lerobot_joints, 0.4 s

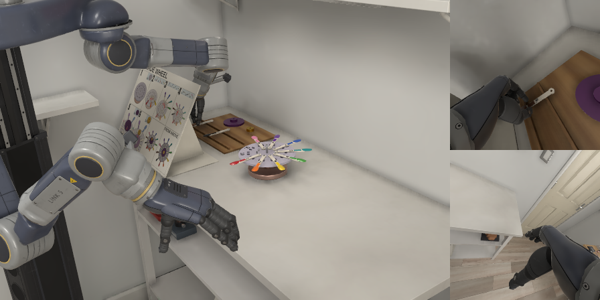R joints 2 43 -9 87 31 -92 -19, 568 -68 1009, 1 13 -99, 77 63 9, 96, tips 15 -12 123, 21 106 124, 4 106 125, -13 107 122, -28 104 102. L joints 75 75 109 53 59 38 -133, -120 728 836, -2 -6 -100, 93 -37 0, 5, tips 15 -32 124, 16 -61 125, 6 -44 74, -10 -40 66, -21 -39 59. Torso joints 615. Base. Camera 1067 -600 1496, -57 71 -41, 80 60 -7
{"right_j1.pos": 2.1, "right_j2.pos": 42.6, "right_j3.pos": -9.3, "right_j4.pos": 86.7, "right_j5.pos": 31.3, "right_j6.pos": -92.0, "right_j7.pos": -19.4, "right_grip.pos": 100, "right_thumb_x.pos": 14.9, "right_thumb_y.pos": -12.0, "right_thumb_z.pos": 123.1, "right_index_x.pos": 21.1, "right_index_y.pos": 105.6, "right_index_z.pos": 124.2, "right_middle_x.pos": 3.9, "right_middle_y.pos": 106.3, "right_middle_z.pos": 125.3, "right_ring_x.pos": -12.6, "right_ring_y.pos": 106.7, "right_ring_z.pos": 121.6, "right_little_x.pos": -28.1, "right_little_y.pos": 104.4, "right_little_z.pos": 102.2, "left_j1.pos": 74.7, "left_j2.pos": 75.5, "left_j3.pos": 109.3, "left_j4.pos": 53.1, "left_j5.pos": 58.6, "left_j6.pos": 38.1, "left_j7.pos": -132.7, "left_grip.pos": 5, "left_thumb_x.pos": 14.8, "left_thumb_y.pos": -32.4, "left_thumb_z.pos": 124.2, "left_index_x.pos": 15.9, "left_index_y.pos": -61.3, "left_index_z.pos": 125.2, "left_middle_x.pos": 6.0, "left_middle_y.pos": -43.8, "left_middle_z.pos": 74.2, "left_ring_x.pos": -9.6, "left_ring_y.pos": -40.4, "left_ring_z.pos": 65.8, "left_little_x.pos": -21.3, "left_little_y.pos": -38.7, "left_little_z.pos": 59.4, "t1.pos": 614.7, "forward.pos": 0.0, "left.pos": 0.0, "turn_left.pos": 0.0}

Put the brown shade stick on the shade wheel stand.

{"right_j1.pos": 2.1, "right_j2.pos": 42.6, "right_j3.pos": -9.3, "right_j4.pos": 86.7, "right_j5.pos": 31.3, "right_j6.pos": -92.0, "right_j7.pos": -19.4, "right_grip.pos": 100, "right_thumb_x.pos": 14.9, "right_thumb_y.pos": -12.0, "right_thumb_z.pos": 123.1, "right_index_x.pos": 21.1, "right_index_y.pos": 105.6, "right_index_z.pos": 124.2, "right_middle_x.pos": 3.9, "right_middle_y.pos": 106.3, "right_middle_z.pos": 125.3, "right_ring_x.pos": -12.6, "right_ring_y.pos": 106.7, "right_ring_z.pos": 121.6, "right_little_x.pos": -28.2, "right_little_y.pos": 104.3, "right_little_z.pos": 102.2, "left_j1.pos": 75.0, "left_j2.pos": 74.3, "left_j3.pos": 109.1, "left_j4.pos": 51.9, "left_j5.pos": 58.5, "left_j6.pos": 38.0, "left_j7.pos": -131.4, "left_grip.pos": 5, "left_thumb_x.pos": 14.9, "left_thumb_y.pos": -32.2, "left_thumb_z.pos": 124.3, "left_index_x.pos": 15.8, "left_index_y.pos": -61.2, "left_index_z.pos": 125.2, "left_middle_x.pos": 5.9, "left_middle_y.pos": -43.8, "left_middle_z.pos": 74.3, "left_ring_x.pos": -9.7, "left_ring_y.pos": -40.4, "left_ring_z.pos": 65.4, "left_little_x.pos": -20.7, "left_little_y.pos": -38.8, "left_little_z.pos": 58.6, "t1.pos": 614.7, "forward.pos": 0.0, "left.pos": 0.0, "turn_left.pos": 0.0}
